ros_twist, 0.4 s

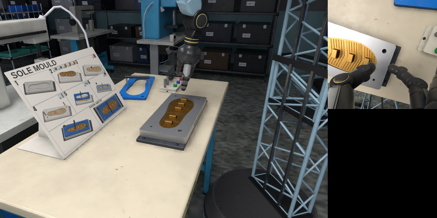R 417 -159 101, 12 -6 -99, -32 -95 1, 28, tips 0 -28 176, 30 125 157, 0 23 178, -30 125 157. Camera 773 834 454, -23 -88 -42, -97 26 0

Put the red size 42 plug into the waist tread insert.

twist: {linear: {x: -0.056, y: -0.196, z: 0.032}, angular: {x: -0.66, y: -0.31, z: 1.02}}
gripper: {position: 0.027}
thumb: {thumb_x: 0.000, thumb_y: 0.002, thumb_z: 0.000}
index: {index_x: 0.000, index_y: 0.000, index_z: 0.000}
middle: {middle_x: 0.000, middle_y: 0.000, middle_z: 0.000}
ring: {ring_x: 0.000, ring_y: 0.000, ring_z: 0.000}
